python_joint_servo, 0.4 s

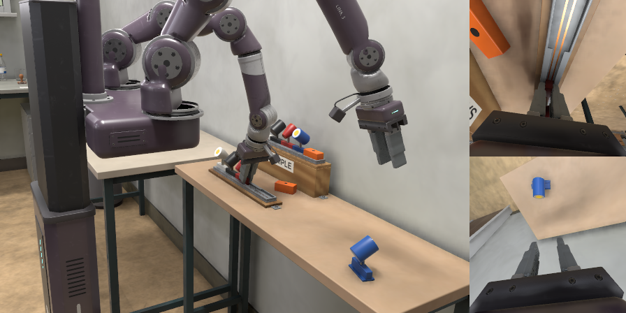R joints 34 28 16 103 -1 13 -24, 445 -448 241, 28 -19 -94, 18 97 -15, 37. L joints -29 59 22 84 -38 31 154, 414 75 40, 0 36 -93, -100 0 0, 14. Torso joints 806. Base. Camera -290 -1058 507, 48 83 -29, 87 -50 3
right.servo_j([0.589, 0.482, 0.278, 1.806, -0.011, 0.222, -0.422])
right.gripper.move(0.037)
left.servo_j([-0.500, 1.032, 0.376, 1.474, -0.657, 0.540, 2.686])
left.gripper.move(0.014)
torso.move(0.806)
base.move(0.000, 0.000, 0.000)

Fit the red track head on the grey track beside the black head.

right.servo_j([0.594, 0.488, 0.278, 1.801, 0.002, 0.224, -0.438])
left.servo_j([-0.499, 1.033, 0.374, 1.472, -0.655, 0.545, 2.683])
left.gripper.move(0.037)
